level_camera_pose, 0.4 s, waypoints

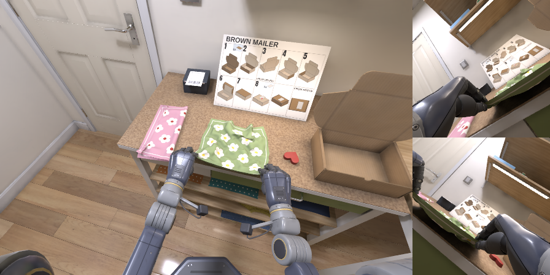R 187 567 309, 0 63 78, 0 -78 63, 0, tips 14 41 126, 22 51 126, 4 51 127, -12 47 122, -28 49 109. L -44 567 372, 20 63 75, -17 78 -60, 0, tips 14 -42 126, 22 -51 126, 4 -51 127, -13 -47 122, -28 -49 109. Base. Head 0 51. Camera 1414, 0 78 63, 100 0 0
R547642327500563578500422563000t500500500i500500500m500500500r500500500l500500500 L489642343520563575483578440000t500500500i500500500m500500500r500500500l500500500 B500500500 E500500

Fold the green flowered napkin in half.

R547620338497572570497430572000t503520494i498489496m501492496r500499499 L489620348515572568484570430000t502480494i498512496m501508496 E500499
